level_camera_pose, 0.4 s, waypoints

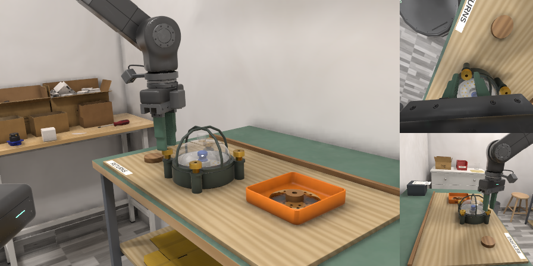R -83 209 768, 0 100 0, 40 0 92, 31. Camera 298, -1 24 97, 100 5 0
R479552442500600500540500592031

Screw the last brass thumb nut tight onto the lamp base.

R479554442500600500492500600000
